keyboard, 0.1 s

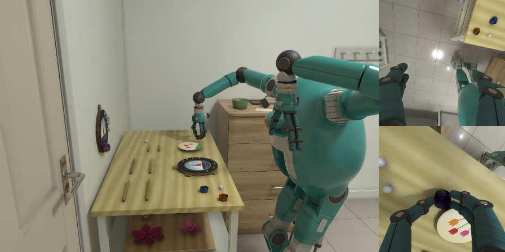R 55 575 1739, 0 100 0, 61 0 -79, 28, tips 0 -23 145, 12 23 146, -12 22 147. L 294 305 901, 1 100 0, -22 0 98, 126, tips 0 75 145, 12 -74 147, -12 -74 147. Base. Camera 619, 0 28 96, 100 0 0

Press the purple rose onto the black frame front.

R> d1 r9 s16 e1 x15
